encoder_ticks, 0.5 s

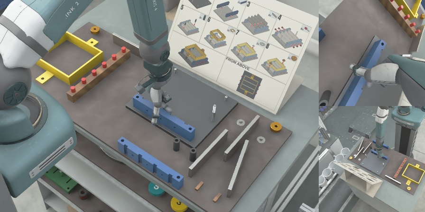R joints 6 54 116 -2 -83, 479 -76 54, 4 -61 -79, 30 77 -57, 0, tips 75 41 109, 20 36 110, 6 40 64. Torso joints 835. Base. Camera -243 -621 1079, 52 42 -74, 63 -78 0
2117,2658,3373,2020,1098,0,75,41,109,20,36,110,6,40,64,835,0,0,2048

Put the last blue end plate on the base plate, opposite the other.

2180,2572,3480,2069,1009,0,69,44,111,20,36,110,6,40,64,835,0,0,2048
